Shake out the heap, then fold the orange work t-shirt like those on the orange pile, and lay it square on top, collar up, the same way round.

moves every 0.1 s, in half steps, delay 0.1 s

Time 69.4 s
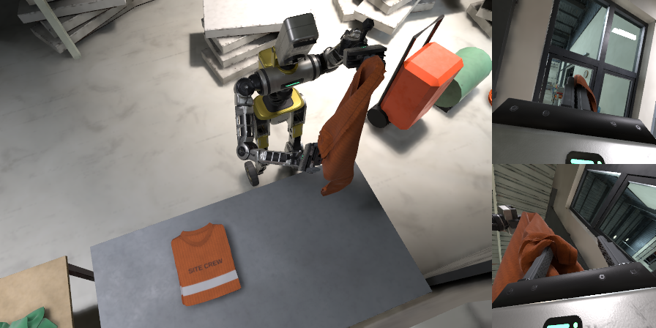C562 R560756391525412461469531410086e490837444 L585663409513450414401500485003e601734509

hold
hold
hold
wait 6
R502500501501494496500
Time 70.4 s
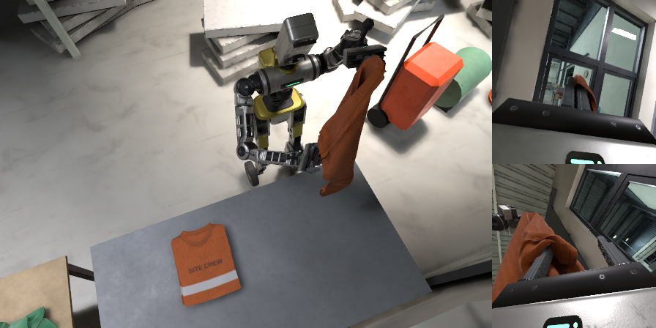C562 R560756391525412461469531410086e490837444 L585663409513450414401500485003e601734509

R506502500504488495500
R510502501507482491500
R511504499507476490500
R513504499508472488500
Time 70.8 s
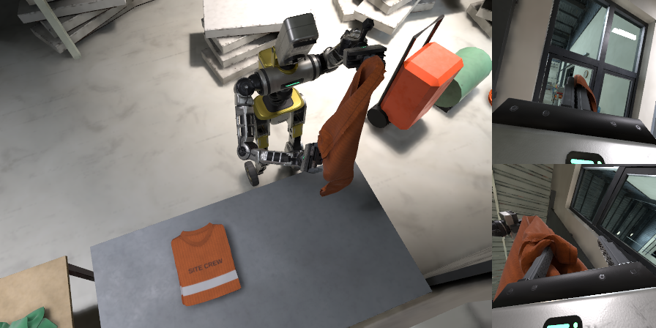C562 R562756391525412460483536408086e491837444 L585663409513450414401500485003e601734509

R511502499508474488500
R510502501505480491500
R506502502504486495500
R502500501503492497500
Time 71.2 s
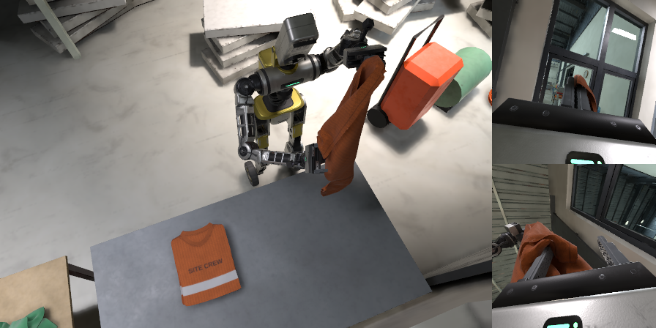C562 R564757391525411461501541409086e492836443 L585664409513450414401500485003e601734509

hold
R500500500
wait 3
R500500500500500500460
R500500500500500500460
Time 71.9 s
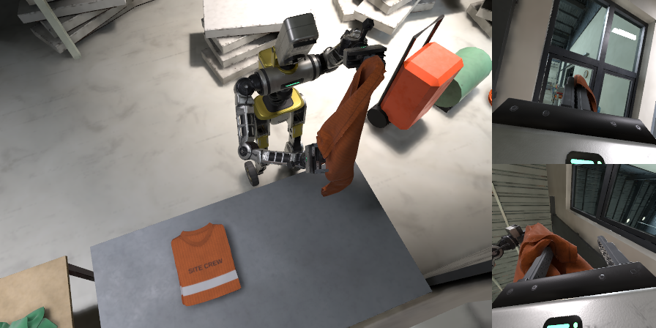C562 R564757391525412460502541409077e492836443 L585663409513450414401500485003e601734509

R500500500500500500460
R500500500500500500460
R500500500500500500490
R500500500500500500495
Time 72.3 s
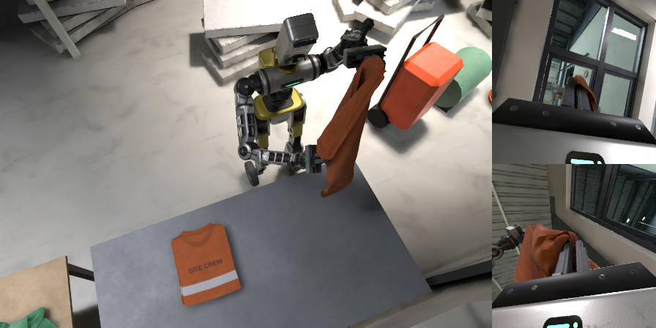C562 R564757391525412460502541409012e492836443 L585664409513450414401500485003e601734509

R500500500500500500494
hold
hold
hold
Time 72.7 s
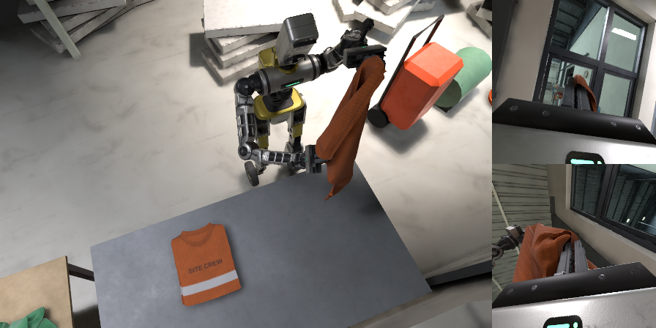C562 R564757391525412460502541409005e492836443 L585664409513450414401500485003e601734509

hold
R500500500500500500490
hold
hold
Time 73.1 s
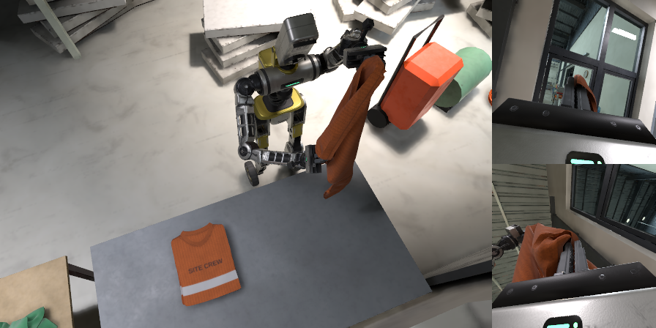C562 R564757391525412460502541409005e492836443 L585664409513450414401500485003e601734509

hold
hold
hold
hold
hold
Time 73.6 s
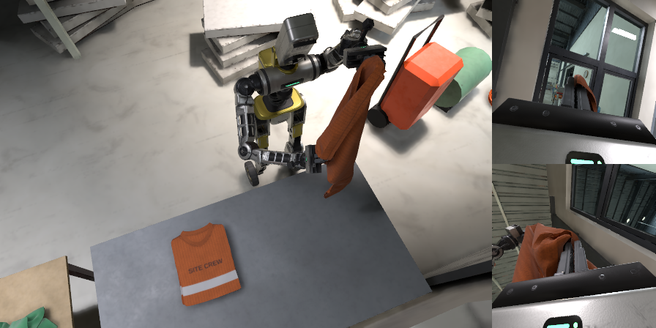C562 R564757391525412460502541409005e492836443 L585664409513450414401500485003e601734509

hold
hold
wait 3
R491494495506498502500 L504506499502500501500
R480488490512496503500 L511512499504500501500
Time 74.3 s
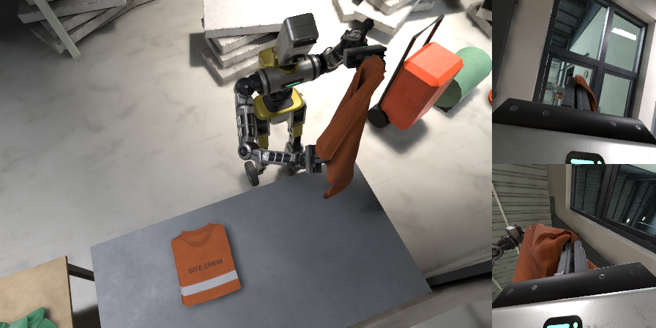C562 R563757390525412459502543410005e491836443 L585664409513451414401500485003e601734510

R467482483517496505500 L518518501506500502500
R458478478523494506500 L522524502510500501500
R456476477525492507500 L525528501510500501500
R457474482525492507500 L523530498510500503500
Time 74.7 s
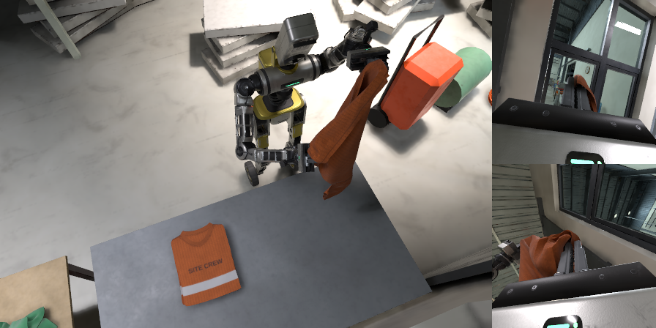C562 R555752386531421447504557418005e488838445 L590669409514456411401500485003e607733513

R461474483525492507500 L521534498510500503500
R462474481525492507500 L519534499510500501500
R464476480527492508500 L519534499508500500500
R466478480527492508500 L521536500510500503500
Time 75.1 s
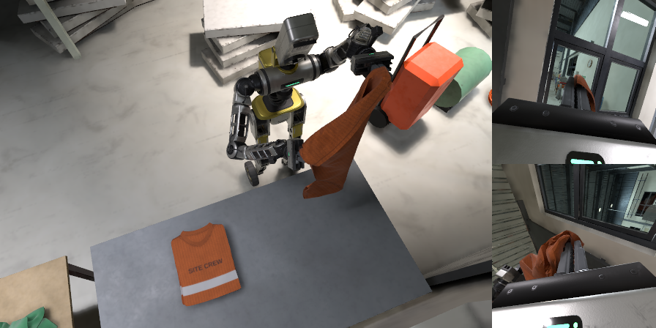C562 R546746382539434436505571430005e474828440 L594677408514462408401500485003e613734516

R467478483526492509500 L519538497510500503500
R467476483527492508500 L517540499510500501500
R467474485528492506500 L518542497512500501500
R469476485529494506500 L518542497514500502500
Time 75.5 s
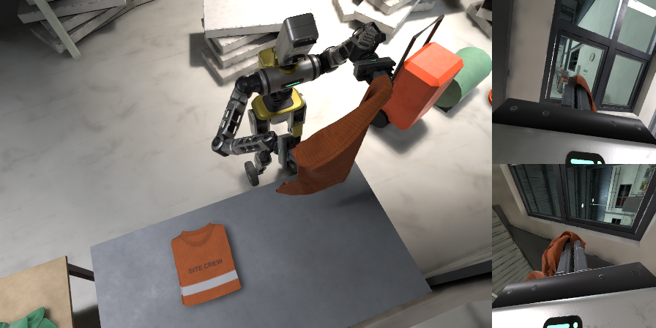C562 R539741379546449427504583445005e460812439 L599685408515470406401500485003e618734518

R471476486529496506500 L516546496516502502500
R470474488528498506500 L513548497518502503500
R472474488528498504500 L513550497518500503500
R472476490528498504500 L515552498516500502500
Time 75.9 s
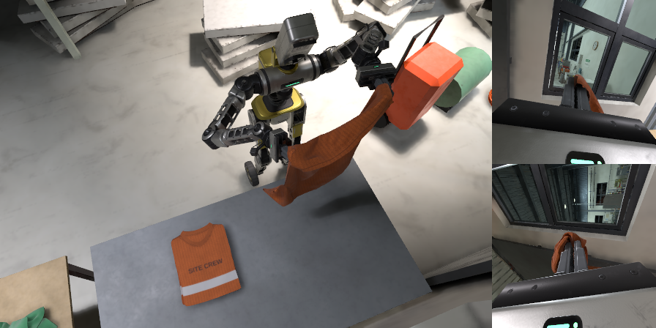C562 R533735376549468419502593464004e453798441 L602696407515482403401500485003e622736520

R471476492528496504500 L514554496516500502500
R473474492528496504500 L514556496518500503500
R477474494529498506500 L511556497518500503500
R478474496529498506500 L511558497518500503500e512504508
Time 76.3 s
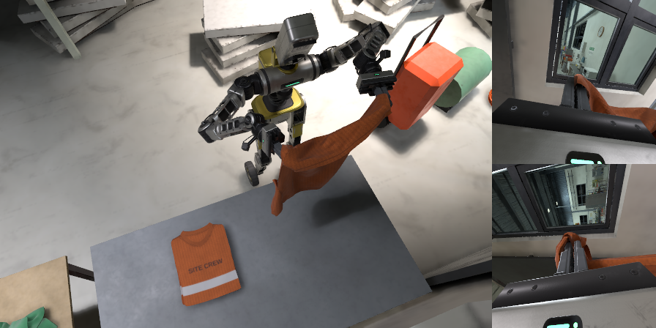C562 R526730374551487415499599484004e452787443 L605708407515495401401500485003e626737521

R478474498528498504500 L511560497516500502500
R478474498526498503500 L509558496516500502500
R484478500522498504500 L507552496514500502500
R489484501516498502500 L505538497510500503500
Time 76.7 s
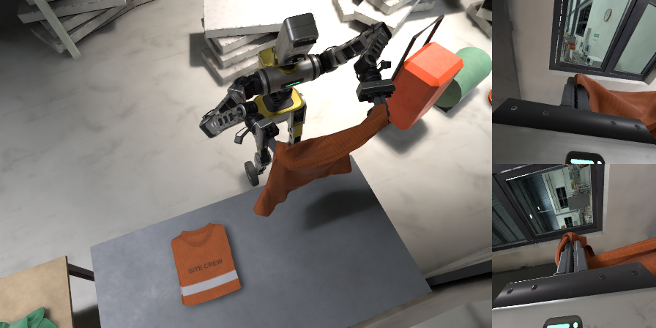C562 R522724373553505415496600503004e455779443 L607721406515506401401500485003e629739522

R494490500510498501500 L504520499506500502500
hold
R500500500
hold
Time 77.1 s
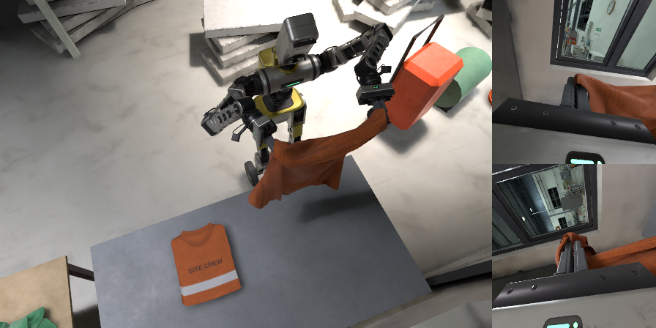C562 R521723373554509416495600508004e457777443 L607723406515509402401500485003e630739522

hold
hold
E499499
E490488
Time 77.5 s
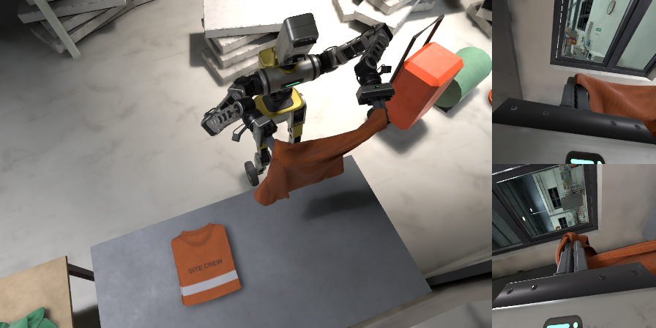C562 R521723373554509416495600507004e457777443 L607723406515509402401500485003e630739522

E477471
E469461
E475468
hold
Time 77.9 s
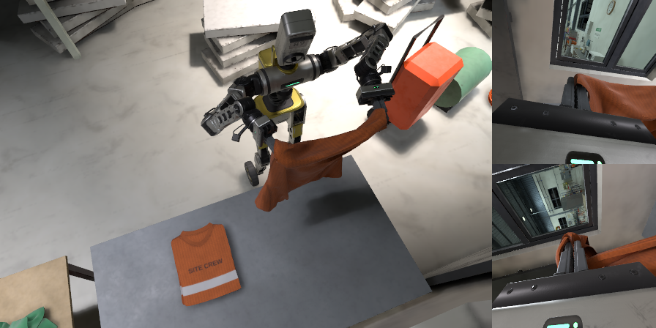C562 R521723373554509416495600507004e457777443 L607723406515509402401500485003e630739522

hold
hold
hold
hold
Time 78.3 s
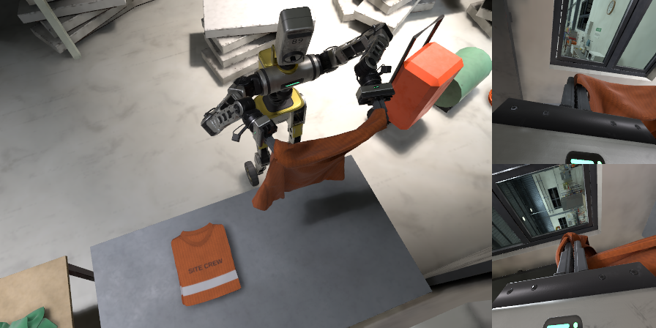C562 R521723373554509416495600507004e457777443 L607723406515509402401500485003e630739522

hold
hold
hold
hold
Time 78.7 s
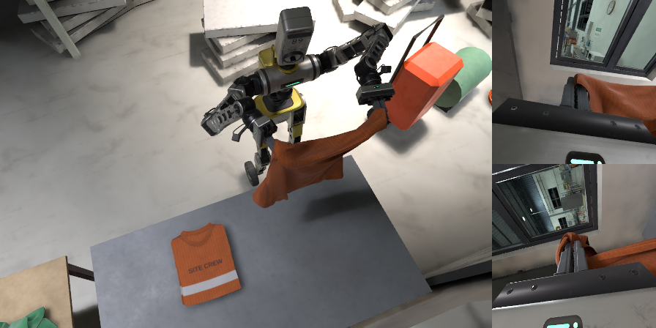C562 R521723373554509416495600507004e457777443 L607723406515509402401500485003e630739522

hold
hold
hold
hold
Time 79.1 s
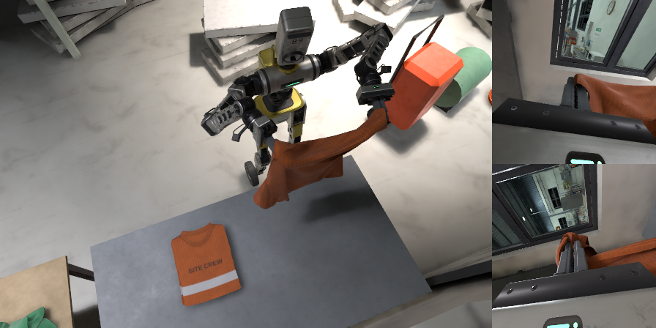C562 R521723373554509416495600507004e457777443 L607723406515509402401500485003e630739522

hold
hold
hold
hold
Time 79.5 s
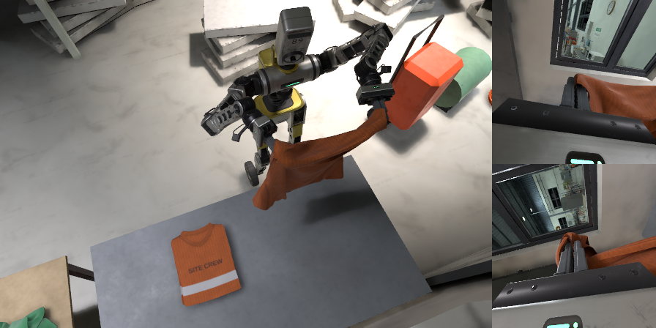C562 R521723373554509416495600507004e457777443 L607723406515509402401500485003e630739522

hold
hold
hold
hold
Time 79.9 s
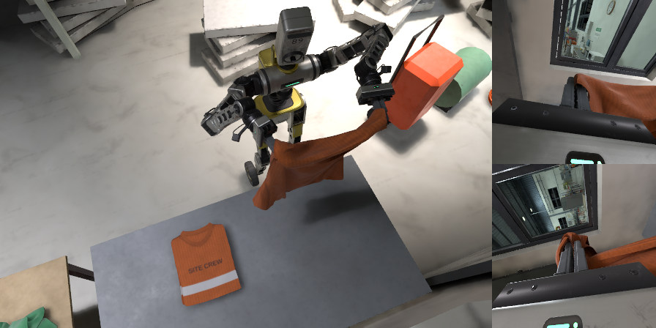C562 R521723373554509416495600507004e457777443 L607723406515509402401500485003e630739522

hold
hold
hold
hold
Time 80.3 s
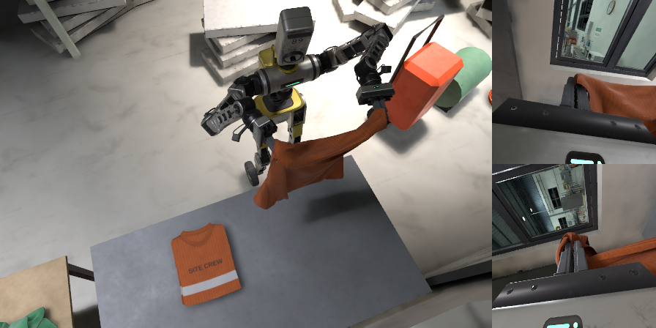C562 R521723373554509416495600507004e457777443 L607723406515509402401500485003e630739522

hold
hold
hold
hold
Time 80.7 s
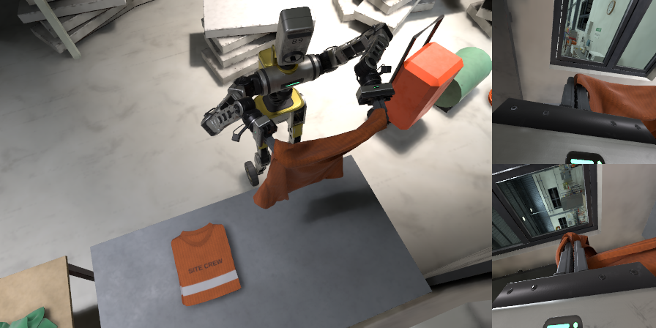C562 R521723373554509416495600507004e457777443 L607723406515509402401500485003e630739522

hold
hold
hold
hold
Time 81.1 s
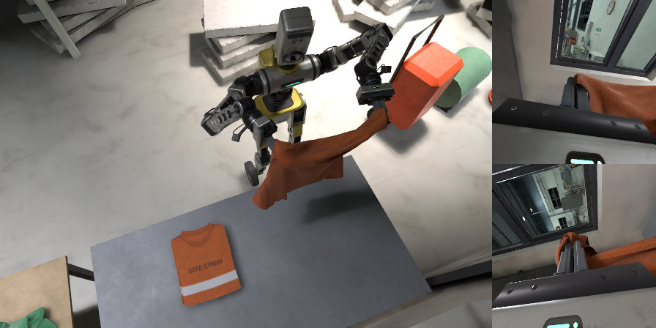C562 R521723373554509416495600507004e457777443 L607723406515509402401500485003e630739522

hold
hold
hold
hold
hold
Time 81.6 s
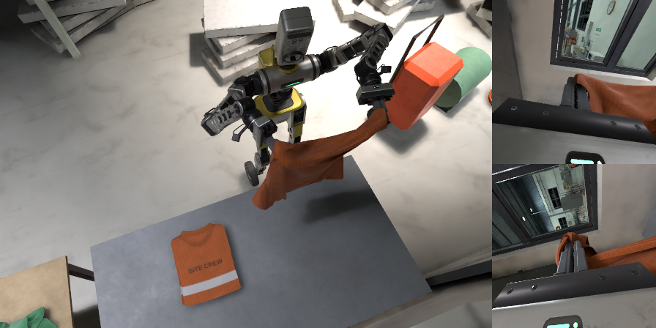C562 R521723373554509416495600507004e457777443 L607723406515509402401500485003e630739522

hold
hold
hold
hold
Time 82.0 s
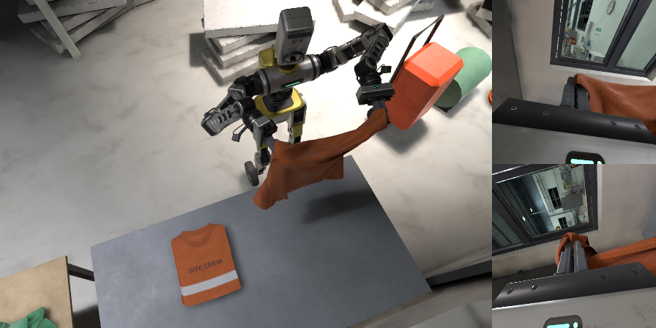C562 R521723373554509416495600507004e457777443 L607723406515509402401500485003e630739522

hold
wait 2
R498504502503500505500 L499504504504500501500
R495510505509498507500 L501510506512502502500
R493516507517496511500 L501516508518504501500
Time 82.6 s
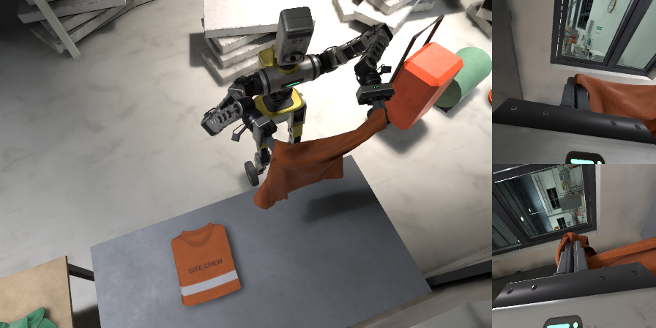C562 R521724374554513417493599510004e457776443 L607724406514513402401500485003e630739522

R493520509520496515500 L502522510524506502500
R493522509522496515500 L500524512526506502500
R491524509522496515500 L502522514526506502500
R489524508522494515500 L500522514526504502500
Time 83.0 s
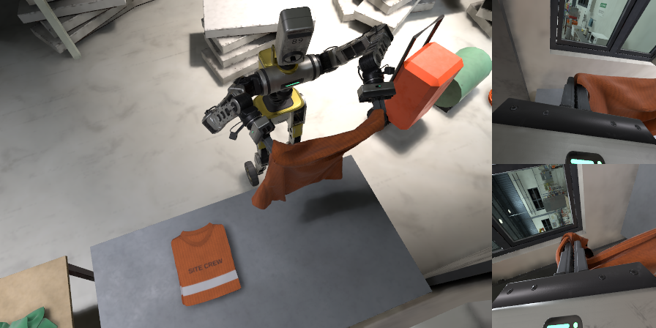C562 R519729376554531422481595525004e459772444 L608729409510531406401501490003e631740521

R488522510522494515500 L500522514526504502500
R488522510522496515500 L500522514526506502500
R490522511520496517500 L502522514526506502500
R490522511520496517500 L502522514526506502500
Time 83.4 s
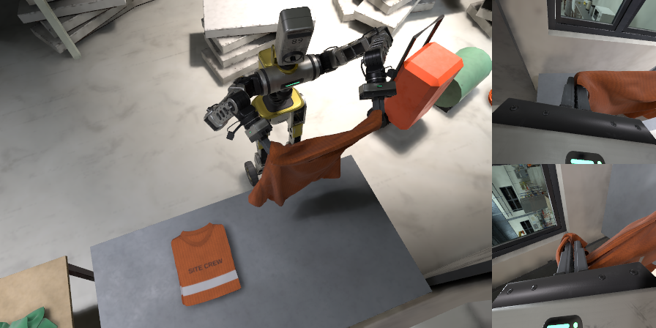C562 R517734378552549431469587539004e462768444 L608734412506549413400501494003e630741518

R488520510522496515500 L500522514526506502500
R488522510522496515500 L500522514526504502500
R490520511520496515500 L502520514526504502500
R491516509516496513500 L502516512522504503500
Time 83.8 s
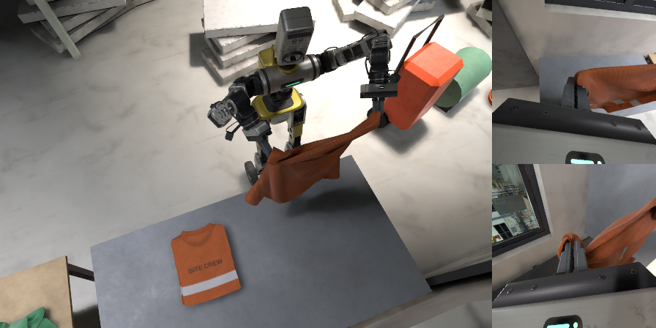C562 R514739380548565441458576550004e466763445 L608739415502566424400501498003e628741514

R493512507513496510500 L501512510514502502500
L501506506506502499500
hold
hold
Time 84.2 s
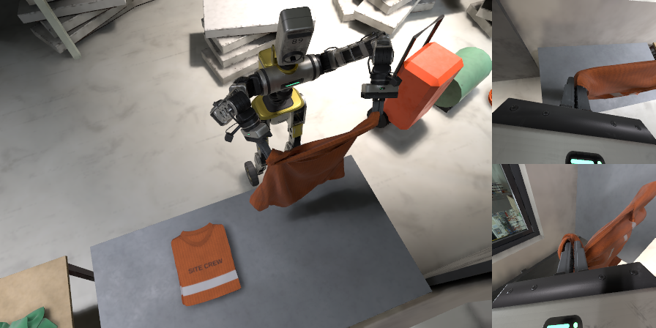C562 R514740381546570446454571553004e468762445 L608740417501570429400500500003e627741513

hold
hold
hold
hold
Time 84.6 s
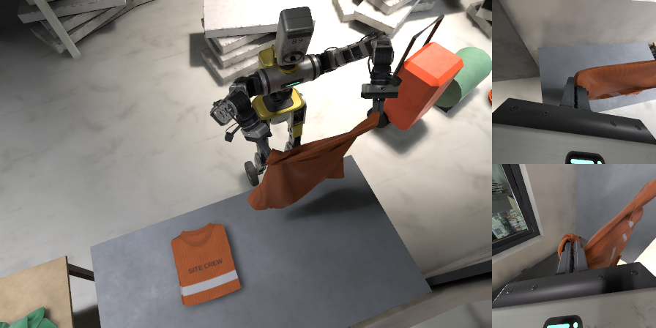C562 R514740381546570446454571553004e468762445 L608740416501570429400500500003e627741513

hold
hold
hold
hold
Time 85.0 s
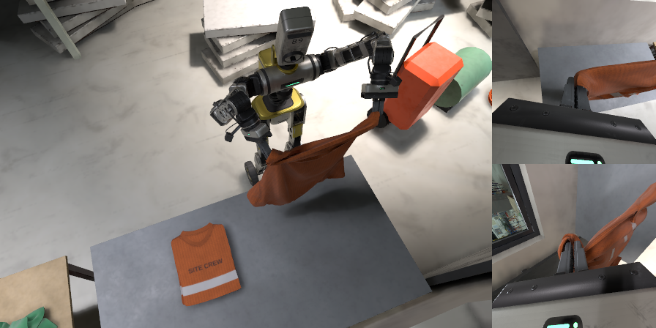C562 R514740381546570446454571553004e468762445 L608740416501570429400500499003e627741513

hold
L500500500
hold
hold
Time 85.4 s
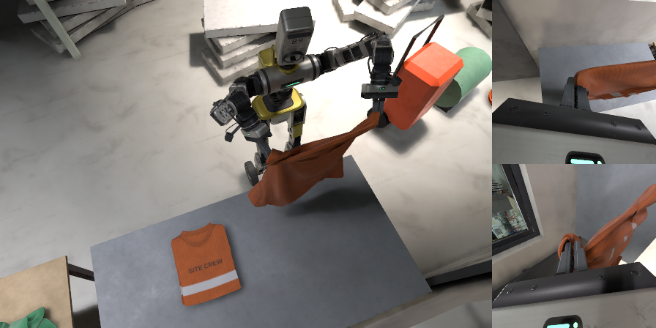C562 R514740381546570446454571553004e468762445 L608740416501570429400500499003e627741513

hold
hold
hold
hold
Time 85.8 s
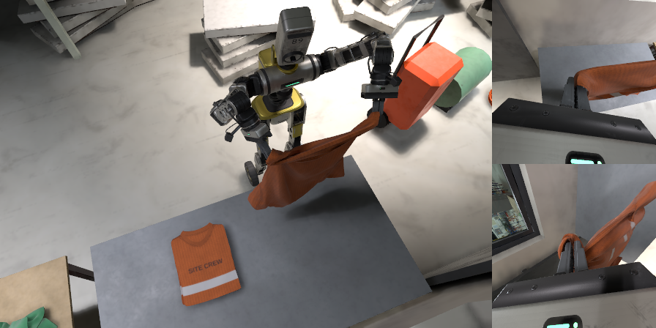C562 R514740381546570446454571553004e468762445 L608740416501570429400500499003e627741513

hold
hold
hold
hold
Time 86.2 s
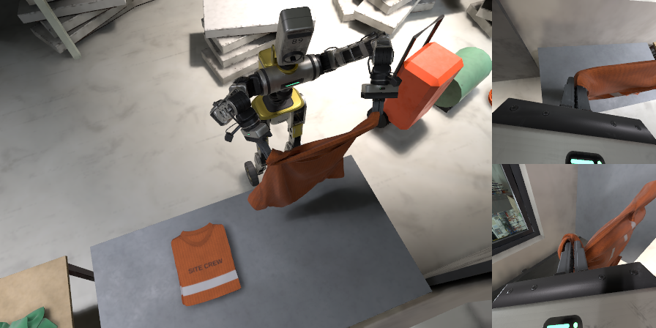C562 R514740381546570446454571553004e468762445 L608740416501570429400500499003e627741513

hold
hold
hold
hold
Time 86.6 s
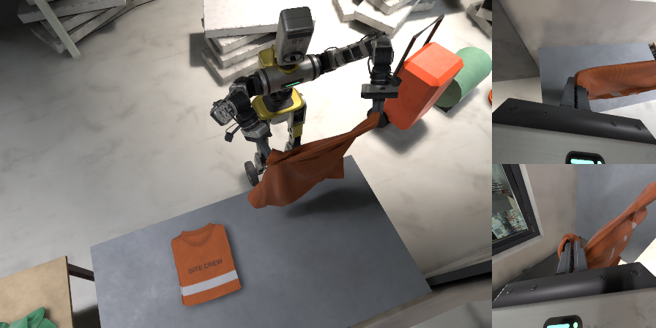C562 R514740381546570446454571553004e468762445 L608740416501570429400500499003e627741513

hold
hold
hold
hold
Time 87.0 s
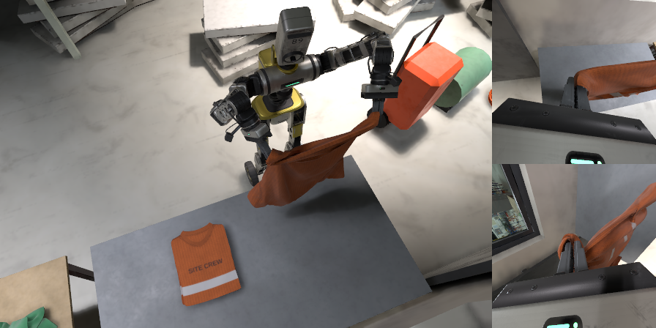C562 R514740381546570446454571553004e468762445 L608740416501570429400500499003e627741513

hold
hold
hold
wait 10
R498498500497496504500 L502498500500498500500
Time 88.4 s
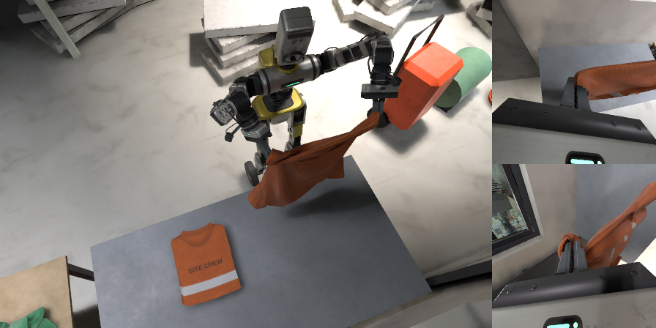C562 R514740381546570446454571553004e468762445 L608740416501570429400500499003e627741513

R498496500495492509500 L504496501500496500500
R498494498490486515500 L504494501500496500500
R498492498485482516500 L504492501498494500500
R496492497483482518500 L506492499496494499500
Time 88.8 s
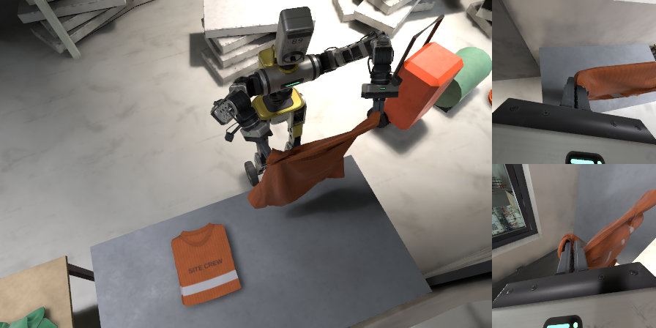C562 R513739381545571446445570545004e469760446 L609739416502570429400500497003e626741513

R496492497483480518500e495492507 L506492499498494500500
R498492498483480518500 L506492501498494500500
R496492497483480518500 L506490501498494500500
R496492497483480518500 L506490501498494500500
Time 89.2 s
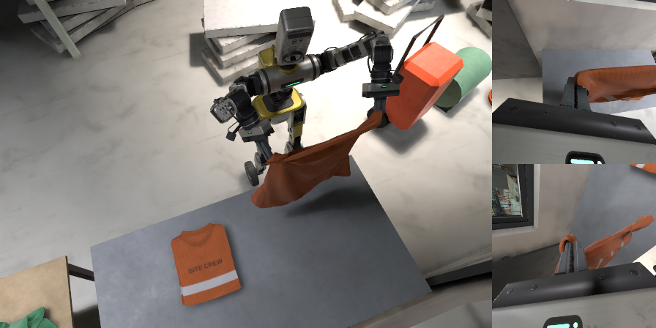C562 R513738380544570443430566527004e469759447 L610738416506569428400500492003e625740513

R497490495483480518500 L506492501498494500500
R497490495483482518500 L506492501496492499500
R498492498483482518500 L506492499496492499500e491492507
R498492500483480518500 L506492499498494500500
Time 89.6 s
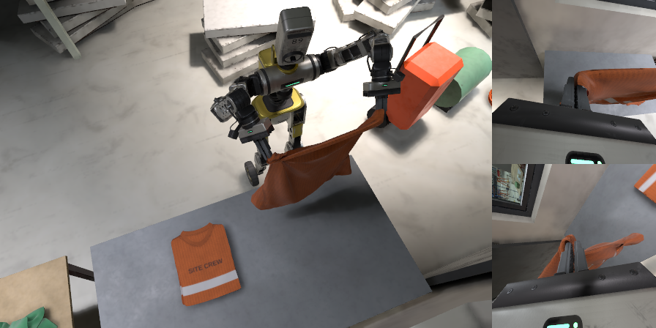C562 R512736379543568441419558508004e469758447 L611736416510567427401500487003e624739514

R496492497483480518500 L504490501498494500500
R499490496483480518500 L506492501498494500500
R498490498483480518500 L508492501498494500500
R498492498483480518500 L508492501498492500500
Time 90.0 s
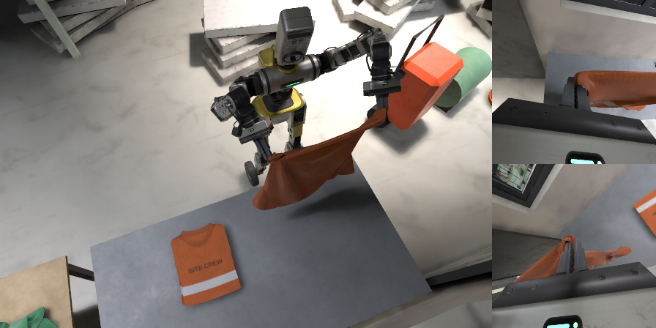C562 R512734379544567440412547488004e469757448 L612734416513566426401500483003e622738514

R496492497483482518500 L506490501496492499500
R496494497486486514500 L504492501
R498496500490490511500 L504496501500496500500
R498498500495494505500 L504498501
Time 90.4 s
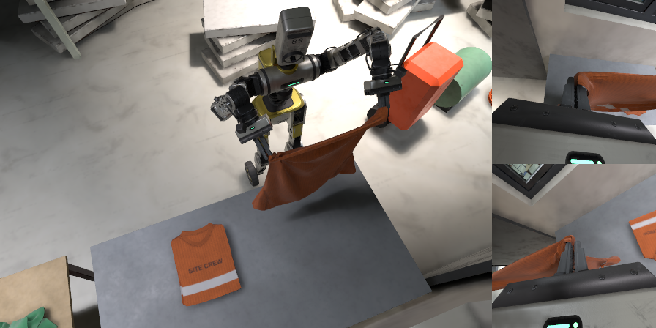C562 R512732378544565438410534472004e469757448 L613732416516565425402500479003e621738514

hold
hold
L502500500
hold
